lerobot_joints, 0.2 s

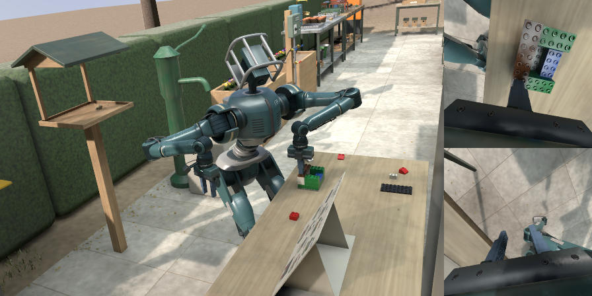R joints 117 114 -107 135 -92 102 -76, 235 -425 136, 1 0 -100, -99 -14 -1, 46. L joints 99 21 -106 125 -90 75 41, 298 38 88, -1 1 -100, 88 48 0, 0. Torso joints 298. Base. Camera 1502 -1143 917, -78 50 -38, 57 82 -10
{"right_j1.pos": 116.6, "right_j2.pos": 114.0, "right_j3.pos": -107.1, "right_j4.pos": 135.4, "right_j5.pos": -92.3, "right_j6.pos": 102.2, "right_j7.pos": -75.7, "right_grip.pos": 41, "left_j1.pos": 98.8, "left_j2.pos": 21.3, "left_j3.pos": -105.8, "left_j4.pos": 125.1, "left_j5.pos": -90.0, "left_j6.pos": 75.4, "left_j7.pos": 41.2, "left_grip.pos": 0, "t1.pos": 298.3, "forward.pos": 0.0, "left.pos": 0.0, "turn_left.pos": 0.0}

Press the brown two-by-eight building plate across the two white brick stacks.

{"right_j1.pos": 116.5, "right_j2.pos": 113.8, "right_j3.pos": -107.3, "right_j4.pos": 135.1, "right_j5.pos": -92.4, "right_j6.pos": 102.0, "right_j7.pos": -75.6, "right_grip.pos": 41, "left_j1.pos": 97.4, "left_j2.pos": 21.2, "left_j3.pos": -107.1, "left_j4.pos": 124.7, "left_j5.pos": -92.0, "left_j6.pos": 74.5, "left_j7.pos": 41.3, "left_grip.pos": 0, "t1.pos": 298.2, "forward.pos": 0.0, "left.pos": 0.0, "turn_left.pos": 0.0}
